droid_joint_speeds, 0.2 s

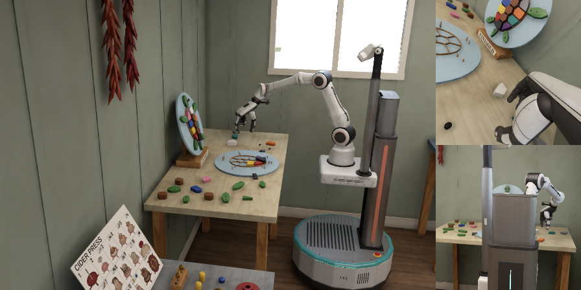R joints 24 21 91 23 58 -87, 681 -143 82, -1 1 -100, 89 46 0, 44, tips 22 21 176, 21 112 178, 9 62 105, -14 57 94, -30 56 84. Torso joints 377. Base. Camera 314 2678 1032, 18 -92 -35, -98 -19 1

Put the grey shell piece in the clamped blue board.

[0.28, 0.41, -0.58, -0.10, 0.08, 0.23, 0.67, 0.000, 0.000, 0.000, 0.000, 0.000, 0.000, 0.000, 0.000, 0.000, 0.000, 0.000, 0.000, 0.000, 0.000, 0.000, 0.000, 0.000, 0.000, 0.00]
